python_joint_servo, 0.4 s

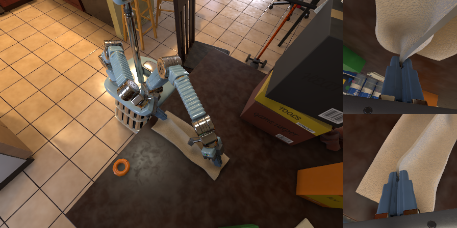R joints -79 56 -27 53 51 65 102, 235 443 80, -25 67 -69, 82 53 22, 3. L joints 70 0 10 79 -27 45 45, 261 777 72, 13 65 -75, -98 -4 -20, 5. Torso joints 255. Camera 514 657 795, -39 -24 -89, -60 80 5
right.servo_j([-1.385, 0.978, -0.471, 0.930, 0.889, 1.136, 1.786])
right.gripper.move(0.003)
left.servo_j([1.224, 0.003, 0.180, 1.386, -0.480, 0.778, 0.785])
left.gripper.move(0.005)
torso.move(0.255)

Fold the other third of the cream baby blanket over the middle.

right.servo_j([-1.405, 0.989, -0.410, 0.990, 0.879, 1.163, 1.627])
right.gripper.move(0.000)
left.servo_j([1.264, -0.026, 0.130, 1.480, -0.418, 0.713, 0.782])
left.gripper.move(0.007)
